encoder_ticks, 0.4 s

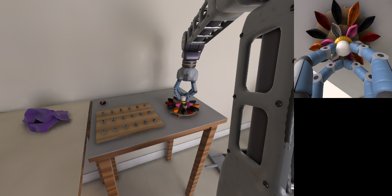R joints 22 13 99 0 67 -73, 774 -192 69, 1 -1 -100, 63 77 0, 20, tips 18 -17 146, 18 19 146, -18 6 142, -18 -5 142. Torso joints 125. Base. Head -19 28. Camera 327 160 344, 83 -29 -47, -33 -94 0
2303,2198,3180,2046,2806,1216,20,18,-17,146,18,19,146,-18,6,142,-18,-5,142,125,0,0,2048,1830,2367

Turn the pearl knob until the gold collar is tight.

2317,2183,3199,2045,2805,1796,5,19,0,139,18,-7,135,-18,-6,136,-18,8,135,125,0,0,2048,1831,2367
